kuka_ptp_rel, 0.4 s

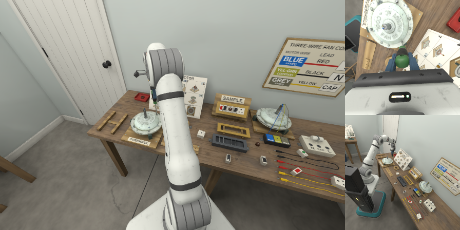R joints 20 35 77 0 68 -89, 643 -211 222, 1 0 -100, 94 -35 1, 31. Torso joints 467. Base. Head -35 43. Camera -9 103 706, 60 -42 -68, -57 -82 0

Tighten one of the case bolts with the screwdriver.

PTP_REL {A1 -0.10, A2 0.29, A3 -0.49, A4 -0.14, A5 0.20, A6 51.43}
GRIP(21.7)
